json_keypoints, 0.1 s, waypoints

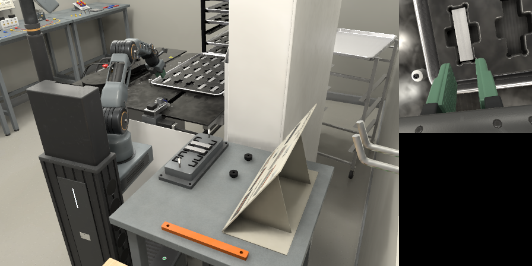R 702 111 974, 53 -6 -85, -11 -99 0, 27. Base. Camera -981 -821 1660, 80 34 -49, 37 -93 -3
{"arm": {"points": [638.4, 117.8, 1075.3, 704.7, 134.0, 973.9, 699.5, 87.6, 973.9]}, "base": [0.0, 0.0, 0.000]}

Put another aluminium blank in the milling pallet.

{"arm": {"points": [664.0, 114.9, 1064.9, 730.4, 131.1, 963.5, 725.3, 84.7, 963.5]}, "base": [0.8, 0.0, 0.000]}
